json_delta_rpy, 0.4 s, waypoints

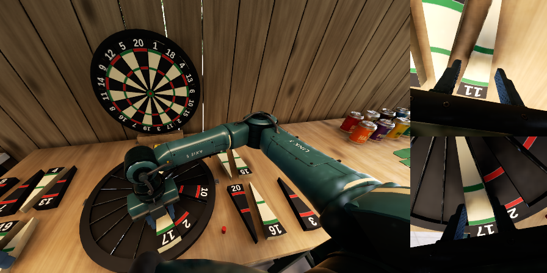R 321 22 855, -9 -2 -100, 15 -99 0, 41. L 365 420 837, -1 0 -100, -17 -99 0, 57. Base. Camera 112 -30 1273, 76 -28 -58, -34 -94 0

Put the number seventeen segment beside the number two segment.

{"right": {"position": {"x": 3.1, "y": 0.4, "z": -5.6}, "rotation": {"roll": 0.9, "pitch": -2.9, "yaw": -0.1}, "grip": 0.48}, "left": {"position": {"x": -0.4, "y": 0.3, "z": -6.5}, "rotation": {"roll": -0.2, "pitch": -0.5, "yaw": 0.0}, "grip": 0.33}, "base": {"forward": -0.2, "left": 0.1, "turn_left": 0.0}}
